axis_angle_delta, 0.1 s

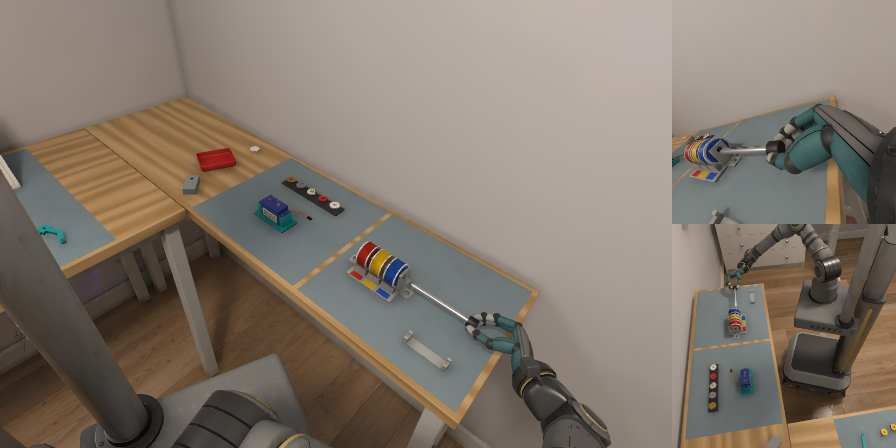R 511 73 47, -35 88 -32, 93 37 -1, 15, tips 13 24 104, 17 52 106, 3 51 105. Base. Camera 73 -167 629, 37 66 -66, 89 -44 6

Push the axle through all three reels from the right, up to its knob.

position: 0.4 1.3 -0.3; rotation: 0.85 -0.01 -0.52 1.4; gripper: 0.0; thumb: 0.2 2.1 -0.7; index: -0.1 -1.5 -0.6; middle: 0.1 -0.4 -0.2
base: 0.0 0.0 0.0
